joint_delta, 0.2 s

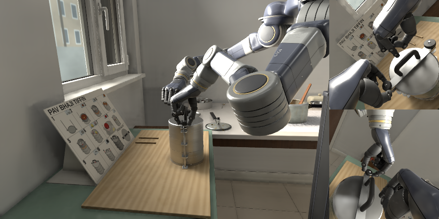R joints 45 70 -96 95 103 -37 -42, 472 -4 201, 9 32 -94, 24 91 33, 0, tips 21 44 81, 17 48 124, 6 43 74, -10 40 66, -22 39 60. L joints 43 61 -93 119 29 -84 62, 433 79 189, 1 0 -100, -98 20 -1, 11, tips 16 -28 124, 15 -64 125, 7 -44 69, -10 -41 63, -21 -40 56. Torso joints 634. Base. Camera 354 830 429, 18 -95 -25, -98 -18 -5

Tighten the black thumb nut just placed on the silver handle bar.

Ri500500500m500500500r500500500l500500500 L500500500500500500500489t498487497i502514497m500500499r500500500l500500500 B500500500
